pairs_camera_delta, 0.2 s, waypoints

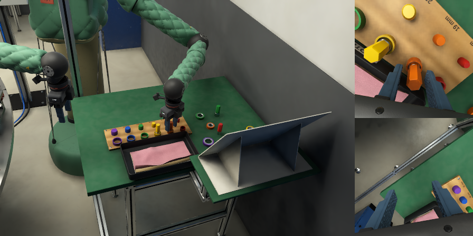R -421 -16 1154, -7 76 64, 4 -64 77, 59. L -29 38 1412, -7 77 64, 68 -43 60, 38. Base. Camera 1771, 7 -76 -64

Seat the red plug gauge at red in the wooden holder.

R: position x=+0 y=+0 z=+0 | L: position x=+1 y=-4 z=-3 | base forward=+0 left=+0 turn_left=+0.0
